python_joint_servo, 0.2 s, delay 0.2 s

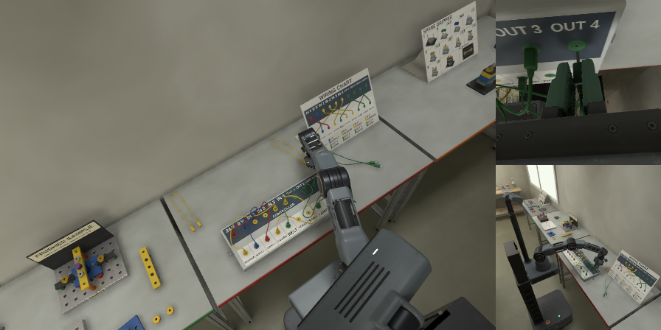R joints 24 68 49 -15 89 153, 531 -265 91, -50 -5 -87, 12 -99 -1, 12. Torso joints 581. Base. Camera -36 318 1287, 55 -22 -81, -54 -83 -13
arm.servo_j([0.424, 1.195, 0.856, -0.255, 1.552, 2.663])
arm.gripper.move(0.012)
torso.move(0.581)
base.move(0.000, 0.000, 0.000)

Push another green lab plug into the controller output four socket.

arm.servo_j([0.423, 1.221, 0.847, -0.255, 1.535, 2.668])
arm.gripper.move(0.000)
